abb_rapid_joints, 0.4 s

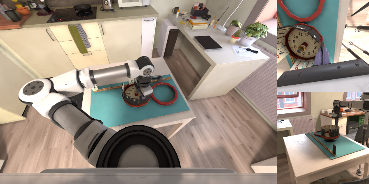R joints -64 94 87 136 85 89 -6, 572 -27 919, 0 -1 -100, -91 -41 1, 3. Torso joints 639. Base. Head 0 54. Camera 243 0 1420, 59 0 -81, 0 -100 0
MoveAbsJ [-63.9,93.6,87.1,136.1,85.2,89.1,-6.5], vmax, fine, tool0;
g_MoveTo 2.5;
Set_torso [638.7];
Set_base [0.0,0.0,0.0];
Set_head [0.0,54.2];

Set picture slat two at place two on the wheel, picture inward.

MoveAbsJ [-63.9,93.4,87.7,136.2,85.8,88.8,-6.6], vmax, fine, tool0;
g_MoveTo 0.2;
Set_base [-0.1,0.0,0.0];
